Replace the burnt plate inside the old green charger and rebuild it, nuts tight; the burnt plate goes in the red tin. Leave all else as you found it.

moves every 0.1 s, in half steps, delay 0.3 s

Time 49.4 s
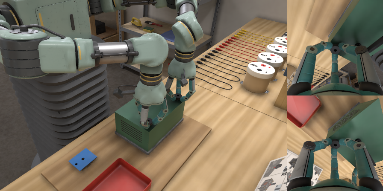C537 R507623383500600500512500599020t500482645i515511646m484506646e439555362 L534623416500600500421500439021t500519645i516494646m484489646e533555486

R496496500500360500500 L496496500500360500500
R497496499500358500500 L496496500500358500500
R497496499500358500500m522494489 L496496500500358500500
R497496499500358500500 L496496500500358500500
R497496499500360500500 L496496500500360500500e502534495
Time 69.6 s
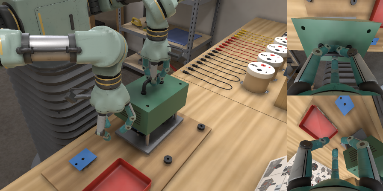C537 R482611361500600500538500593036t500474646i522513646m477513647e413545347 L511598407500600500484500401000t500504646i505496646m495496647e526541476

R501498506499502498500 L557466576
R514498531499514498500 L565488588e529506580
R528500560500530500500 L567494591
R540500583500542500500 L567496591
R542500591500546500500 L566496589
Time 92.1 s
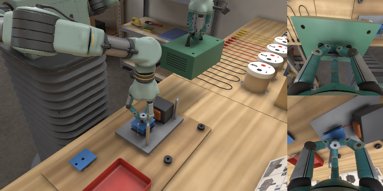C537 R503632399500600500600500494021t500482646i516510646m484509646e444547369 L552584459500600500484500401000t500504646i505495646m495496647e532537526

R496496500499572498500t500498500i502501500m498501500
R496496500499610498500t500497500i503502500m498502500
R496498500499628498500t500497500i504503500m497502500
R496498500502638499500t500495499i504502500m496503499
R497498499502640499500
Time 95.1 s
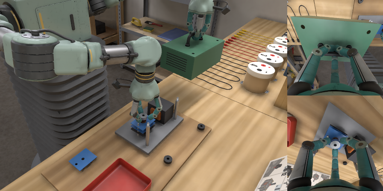C537 R503632399500600500576500565027t500479647i519511646m481511647e442560364 L552584459500600500484500401000t500504646i505495646m495496647e532537526

R496498502500430500500t500504498i495497498m505497498
R496498502500392500500t500511495i488493494m513493493
R497498499500372500500t500517492i483489489m520489488
R497496499500362500500t500517492i482488489m521489488
R497496499502358499500i484488489
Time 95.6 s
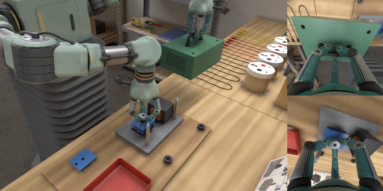C537 R503632399500600500569500573022t500481647i516510646m483509647e443560364 L552584459500600500484500401000t500504646i505495646m495496647e532537526

R497496499502358499500t500516492i484487489m519489489
R497496499500360500500
R497496499499360498500
R497494499499358498500
R497496499500358500500
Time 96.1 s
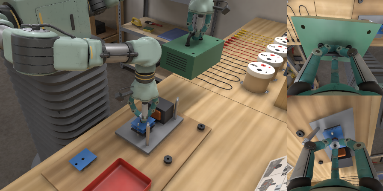C537 R503632399500600500473500596021t500482646i515511646m484510646e443556365 L552584459500600500484500401000t500504646i505495646m495496647e532537526

R497496499500358500500
R497496499500360500500
R497496499500360500500
R497496499500360500500i484486489
R497496499500358500500
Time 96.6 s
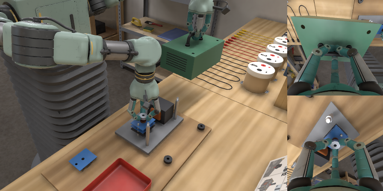C537 R503632399500600500403500525021t500482646i515511646m484510646e443552366 L552584459500600500484500401000t500504646i505495646m495496647e532537526

R497496499500358500500
R497496499500358500500
R497496499500358500500
R497494499500360500500i485485490
R497496499500360500500
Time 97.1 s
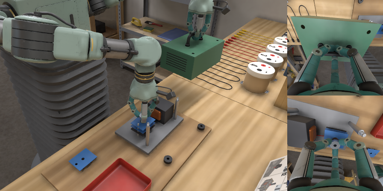C537 R503632399500600500429500429021t500482646i515510646m484510646e443550368 L552584459500600500484500401000t500504646i505495646m495496647e532537526

R497496499500360500500
R498496501500358500500
R498496501500358500500
R498496501500358500500
R496496502500358500500
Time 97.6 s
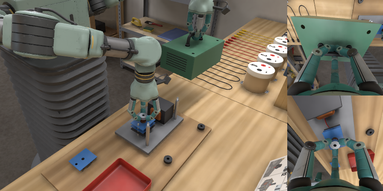C537 R503632399500600500525500403021t500482646i515510646m484509646e444548368 L552584459500600500484500401000t500504646i505495646m495496647e532537526

R496496502500358500500m518488489
R496496500500366500500
R496496500500406500500
R496496500500450500500
hold
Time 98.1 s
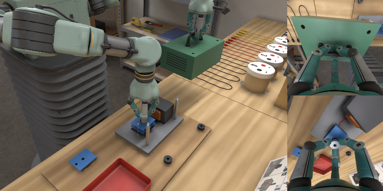C537 R503632399500600500596500473021t500482646i515510646m484509646e444547369 L552584459500600500484500401000t500504646i505495646m495496647e532537526

hold
hold
R496496500500498500500t500512494i488489492m513491492
R496496500500502500500t500504498i496496498m505497498
R496496500500534500500t500499500i501500500m499500500
R496496500500574500500t500498500i502501500m498501500
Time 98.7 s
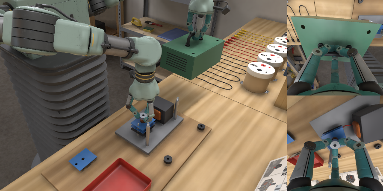C537 R503632399500600500600500494021t500482646i516510646m484509646e444547369 L552584459500600500484500401000t500504646i505495646m495496647e532537526

R496496500499610498500t500497500i503501500m498501500
R498496501499628498500t500496500i503502500m497501500
R498498501499638498500t500495500i504503500m496502500
R497498499502640499500i503502500
R496498500502642499500t500498500
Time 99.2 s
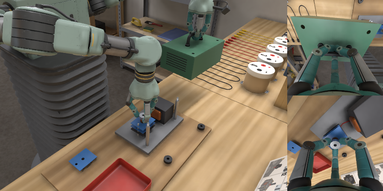C537 R503631399500600500588500453027t500478647i519511646m482511646e444547369 L552584459500600500484500401000t500504646i505495646m495496647e532537526

R495496498500640500500
R496498500500640500500
R497498499500640500500
R498498501499642498500
R496498500499642498500
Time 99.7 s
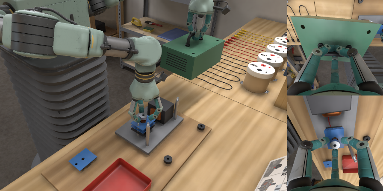C537 R503631399500600500505500400035t500474647i522513646m478513646e444549368 L552584459500600500484500401000t500504646i505495646m495496647e532537526

R496496500499642498500
R496496500500642500500
R497496499500640500500
R497498499500640500500
R496498500500640500500
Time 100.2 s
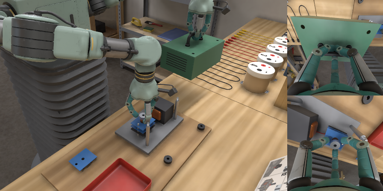C537 R503631399500600500416500446035t500474647i522513646m478513646e443550367 L552584459500600500484500401000t500504646i505495646m495496647e532537526

R496498502499642498500
R496498502499642498500
R496498500499642498500
R496496500502640499500
R496496500502640499500e502510499
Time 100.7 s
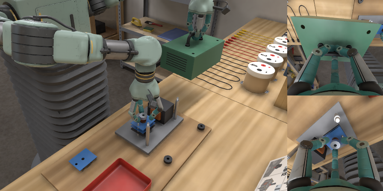C537 R503631399500600500411500545035t500474647i522513646m478513646e443553366 L552584459500600500484500401000t500504646i505495646m495496647e532537526

R497498499500640500500
R497498499500642500500
R498498501500642500500
R496496500500642500500t500505500i497498500m503498500
R497496499500640500500m504498500
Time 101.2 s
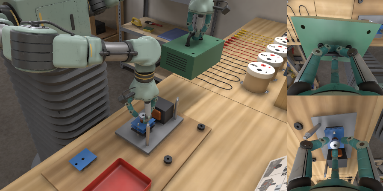C537 R503631399500600500494500600035t500474647i522513646m478513646e443555365 L552584459500600500484500401000t500504646i505495646m495496647e532537526

R496498500500634500500t500505500i497498500m504498500
R497498499499596498500t500505500i496498500m504498500
R496498500500552500500t500505500i496498500m504498500
Rt500501500i496498500m504497500
R496498502500490500500t500502499i500499500m501499500
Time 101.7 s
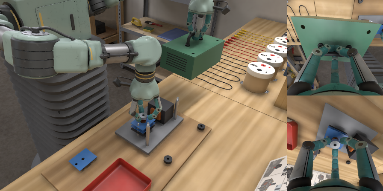C537 R503631399500600500576500565028t500479647i519511646m481511646e443558365 L552584459500600500484500401000t500504646i505495646m495496647e532537526

R496498502500448500500t500508497i492495496m508495496
R496498502500404500500t500514493i485491491m515491491
R496498502500374500500t500513494i486491492m515493492
R496496502502362499500i487491493
R496496502500360500500t500513494i486490492m517493491
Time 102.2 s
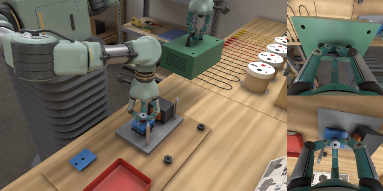C537 R503631399500600500581501559022t500481647i517510646m483509647e443558365 L552584459500600500484500401000t500504646i505495646m495496647e532537526

R496496500500358500500t500515493i484489491m519492490
R496496500500358500500t500516492i482487489m521491488
R496496500500358500500
R496496500500360500500
R496496500500360500500m521492488
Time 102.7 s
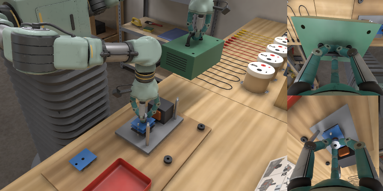C537 R503631399500600500493500600021t500482646i516510646m484508646e443555366 L552584459500600500484500401000t500504646i505495646m495496647e532537526

R496496500500360500500
R496496500500358500500
R496496500500358500500
R496496497500358500500
R496496497500360500500
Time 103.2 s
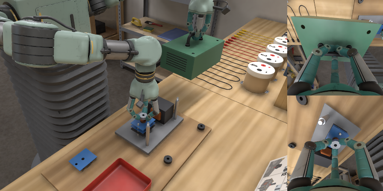C537 R503631399500600500410500544020t500482646i516510646m484508646e443552367 L552584459500600500484500401000t500504646i505495646m495496647e532537526

R496496497500360500500
R496494497500360500500
R496494497500358500500
R497494499500358500500
R497494499500358500500
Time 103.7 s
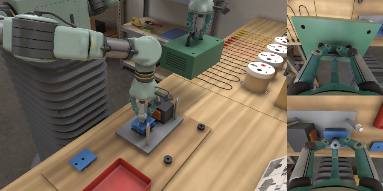C537 R503631399500600500417500445020t500482646i516510646m484509646e443549368 L552584459500600500484500401000t500504646i505495646m495496647e532537526

R499494498500360500500
R499494498502368499500
R497494499502406499500
R497494499499450498500
R497496499499484498500
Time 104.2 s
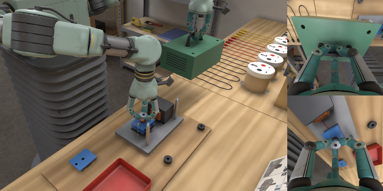C537 R503631399499600500505500400020t500482646i517509646m485509646e444548369 L552584459500600500484500401000t500504646i505495646m495496647e532537526

hold
hold
R497484499500516500500
R495474498500532500500
R478468496500544500500i480488488m519491489
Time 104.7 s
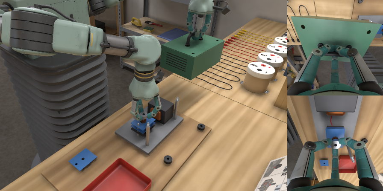C537 R503631399500600500537500407020t500482646i517509646m485509646e443547368 L552584459500600500484500401000t500504646i505495646m495496647e532537526

R453474493500548500500
R421484488500548500500
R398492484500548500500
R383498481500546500500
R380500480500548500500
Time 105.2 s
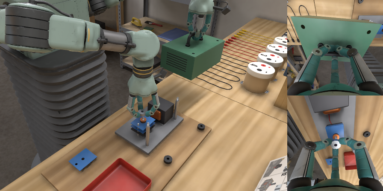C537 R500627398500600500516500401020t500482646i517509646m486509645e441544367 L552585459500600500484500401000t500504646i505495646m495496647e532537526

R388508481500548500500
R398522484500548500500
R416546488501546502500
R436572491501546502500
R460600494501546502500i479489488m518491490
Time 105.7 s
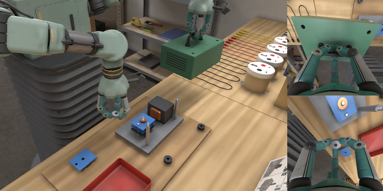C537 R475627394500600499477500403020t500482646i517509646m486509645e422542353 L552584459500600500484500401000t500504646i505495646m495496647e532537526

R480612497500544500500
R493590499500530500500
R496554502
R498524501
R496514502
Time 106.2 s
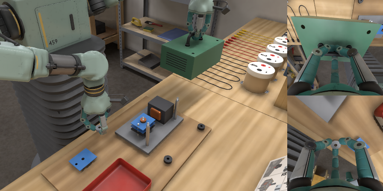C537 R465645392499600500446500416020t500483646i517510646m485509645e420557349 L552584459500600500484500401000t500504646i505495646m495496647e532537526

R497510499
R497506499t500512495i484491491m514493493
Rt500504499i494497498m505498498
Rt500499500i501500500m499500500
Rt500498500i502501500m499501500
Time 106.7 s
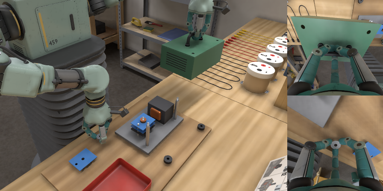C537 R465651392499600500443499418020t500483646i517510646m485509645e421560349 L552584459500600500484500401000t500504646i505495646m495496647e532537526

Rt500497500i503501500m498501500
Rt500496500i503502500m497502500
Rt500493500i505503500m494503500
Rt500493500i503502500
Rt500494500
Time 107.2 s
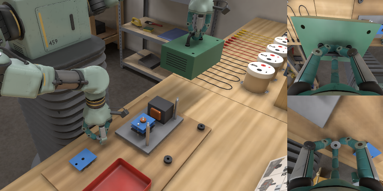C537 R465652392500600500443500418026t500479647i520511646m483511646e421560349 L552584459500600500484500401000t500504646i505495646m495496647e532537526

Rt500497500
Rt500501500
Rt500501500
Rt500501500
hold
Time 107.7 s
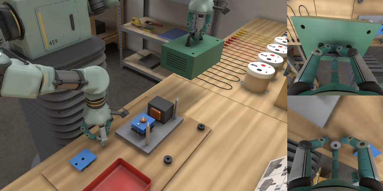C537 R465652392500600500443500418038t500471647i523513646m477513646e421560349 L552584459500600500484500401000t500504646i505495646m495496647e532537526

hold
R496456502499516498500
R496424502499536498500t500496500i504503500m496502500
R497424499499572498500t500487500i512507500m488507500
R496458500500602500500t500482500i516509500m484509500e488494495
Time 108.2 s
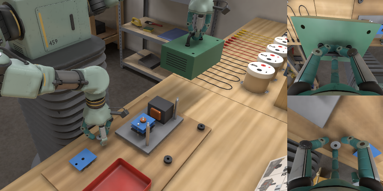C537 R465652392499600500443500418038t500473646i523513646m477513646e421559348 L552584459500600500484500401000t500504646i505495646m495496647e532537526

R496486500503622501500
R497496499502630499500
R497498499500632500500
R497498499500632500500
R496498502500632500500
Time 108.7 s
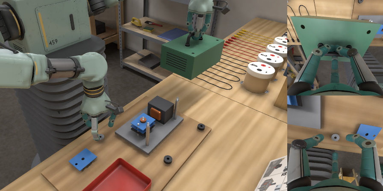C537 R465641392500600500406500467072t500455647i538522647m462522646e417557347 L552584459500600500484500401000t500504646i505495646m495496647e532537526

R497498499500632500500
R496498502500632500500
R497498499500632500500
R497498499500632500500e495534498
R497494499500628500500
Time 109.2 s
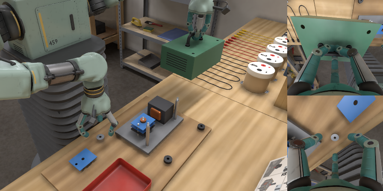C537 R465641392500600500420500560075t500454646i539523646m461523646e416565345 L552584459500600500484500401000t500504646i505495646m495496647e532537526

R501472502500604500500
R508448502502576499500
R524434503502554499500
R542436502504546498500
R564446504504544498500
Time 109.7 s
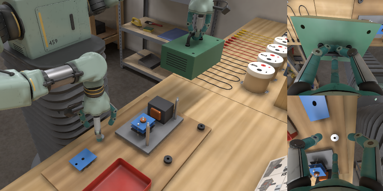C537 R466639392500600500497500600075t500454646i540523646m461523646e415570345 L552584459500600500484500401000t500504646i505495646m495496647e532537526

R582454506504544498500
R596462510503544501500
R602468513502544499500
R603480519504544498500
R599492524503544496500
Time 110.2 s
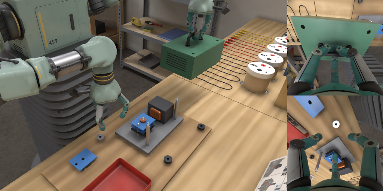C537 R478627393501600502532497595075t500454646i540523646m461523646e423565349 L552584459500600500484500401000t500504646i505495646m495496647e532537526

R583518524503536496500
R561542520501528497500
R533566512501516497500
R514576504
R500568500
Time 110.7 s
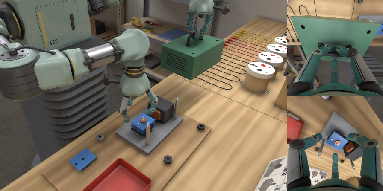C537 R499626397502600504559495580075t500454646i540523646m461523646e438568360 L552584459500600500484500401000t500504646i505495646m495496647e532537526

R496550500
R496528500
R497514499
hold
hold
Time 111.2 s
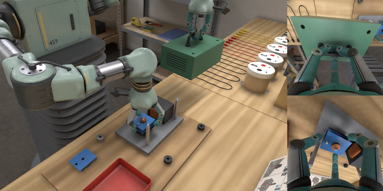C537 R503640398503600504563495577075t500454646i540523646m461523646e439577361 L552584459500600500484500401000t500504646i505495646m495496647e532537526

hold
hold
hold
hold
Rt500504500i496498500m503498500
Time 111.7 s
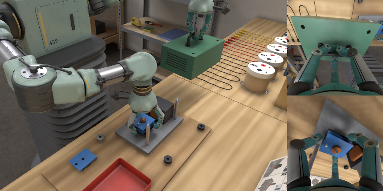C537 R503641398503600504563495577075t500454646i540523646m461523646e439577361 L552584459500600500484500401000t500504646i505495646m495496647e532537526

Rt500505500m504498500
Rt500505500i496498500
Rt500505500i496498500m504498500
Rt500504500i496498500m504498500
Rt500502500i498499500m502499500
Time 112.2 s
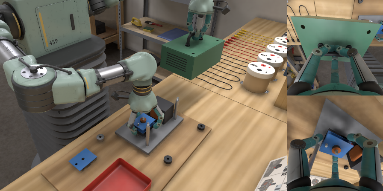C537 R503641398503600504563495577069t500458647i537521646m463521646e439577361 L552584459500600500484500401000t500504646i505495646m495496647e532537526

R496496500t500502499i496498499m504498499
R496494500t500504499i495497499m505497499
R496488500
R496482502
R496476502
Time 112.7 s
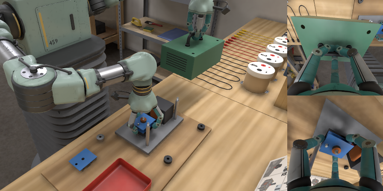C537 R503641398503600504563495577064t500461647i535520647m465520646e439577361 L552584459500600500484500401000t500504646i505495646m495496647e532537526

R496474502i495498499
R497472499
R497470499
R497470499
R496472502
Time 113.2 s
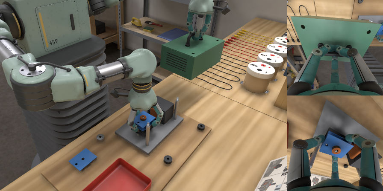C537 R502638398503600504563495577062t500462646i534519646m466519646e439576361 L552584459500600500484500401000t500504646i505495646m495496647e532537526

R496474500
R496478500
R497482499t500502500m505499500
hold
hold
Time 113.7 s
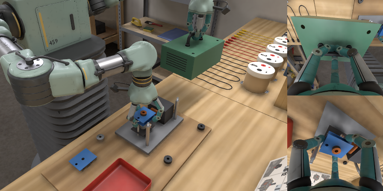C537 R503633398504600504563495577062t500462646i534519646m466519646e439571361 L552584459500600500484500401000t500504646i505495646m495496647e532537526

hold
R491490500
R483484498
R464486492
R446494488
